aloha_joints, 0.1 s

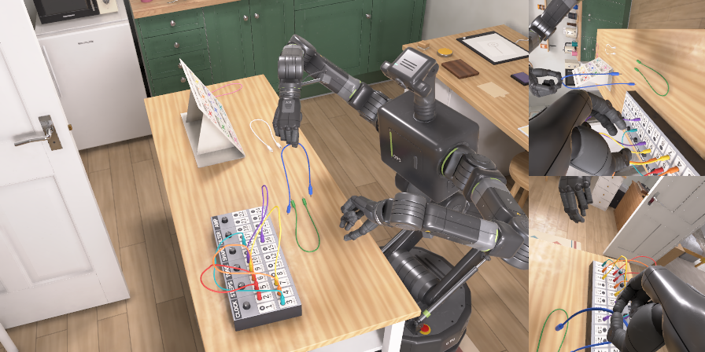R joints 145 40 -101 95 124 -65 9, 475 -81 340, 0 8 -100, 65 76 6, 0, tips 17 39 107, 19 51 108, 7 45 63, -10 43 56, -22 42 51. L joints 118 62 -82 91 137 -76 -98, 513 226 270, 56 -32 -77, 50 86 0, 24, tips 15 -27 124, 24 -67 125, 6 -67 125, -9 -40 66, -21 -39 60. Torso joints 176. Base. Camera 1099 955 1213, -35 -70 -63, -87 49 -6
[2.063, 1.080, -1.431, 1.596, 2.388, -1.324, -1.717, 0.25, 0.015, -0.027, 0.124, 0.024, -0.067, 0.125, 0.006, -0.067, 0.125, -0.009, -0.040, 0.066, -0.021, -0.039, 0.060, 2.538, 0.701, -1.756, 1.663, 2.163, -1.137, 0.151, 0.00, 0.017, 0.039, 0.107, 0.019, 0.051, 0.108, 0.007, 0.045, 0.063, -0.010, 0.043, 0.056, -0.022, 0.042, 0.051, 0.176, 0.000, 0.000, 0.000]

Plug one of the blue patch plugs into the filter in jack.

[2.063, 1.080, -1.431, 1.596, 2.387, -1.323, -1.718, 0.25, 0.015, -0.026, 0.124, 0.024, -0.066, 0.125, 0.006, -0.066, 0.125, -0.009, -0.040, 0.066, -0.021, -0.039, 0.060, 2.602, 0.677, -1.813, 1.694, 2.080, -1.135, 0.361, 0.00, 0.021, 0.061, 0.092, 0.024, 0.032, 0.092, 0.007, 0.045, 0.063, -0.011, 0.042, 0.056, -0.021, 0.042, 0.051, 0.176, 0.000, 0.000, 0.000]
